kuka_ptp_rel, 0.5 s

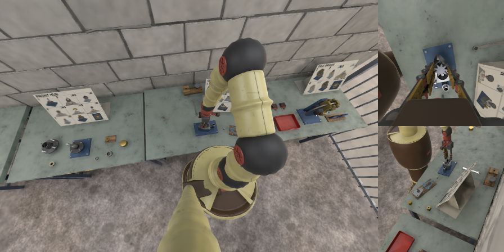R joints -3 9 51 108 0 12 -78, 409 24 113, 0 0 -100, 99 -14 0, 36. Torso joints 410. Base. Camera 34 185 1027, 37 -5 -93, -12 -99 0

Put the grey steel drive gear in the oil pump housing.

PTP_REL {A1 0.11, A2 1.10, A3 0.61, A4 -0.67, A5 -0.07, A6 -1.03, A7 -0.05}
GRIP(26.4)
